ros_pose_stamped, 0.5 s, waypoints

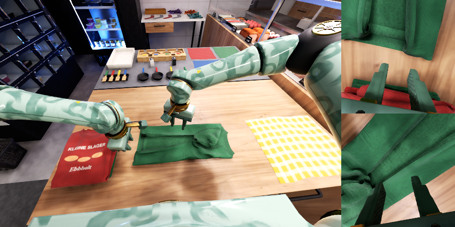R 417 -57 923, -7 0 -100, 43 90 -3, 40. L 357 155 898, 7 -1 -100, -99 9 -7, 30. Base. Head -4 52. Camera 148 -4 1351, 62 -5 -78, -7 -100 0
right_pose: {position: {x: 0.4169, y: -0.0567, z: 0.9233}, orientation: {x: -0.220, y: -0.975, z: 0.007, w: 0.035}}
right_gripper: {position: 0.0398}
left_pose: {position: {x: 0.3573, y: 0.1549, z: 0.8983}, orientation: {x: -0.673, y: 0.739, z: -0.026, w: 0.023}}
left_gripper: {position: 0.0302}
base: {forward: 0.0000, left: 0.0000, turn_left: 0.000}
head: {pan: -0.071, tilt: 0.901}

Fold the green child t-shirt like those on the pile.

right_pose: {position: {x: 0.4164, y: -0.0573, z: 0.9233}, orientation: {x: -0.220, y: -0.975, z: 0.006, w: 0.035}}
left_pose: {position: {x: 0.3579, y: 0.1534, z: 0.8984}, orientation: {x: -0.675, y: 0.737, z: -0.027, w: 0.025}}
base: {forward: -0.0039, left: 0.0149, turn_left: 0.000}
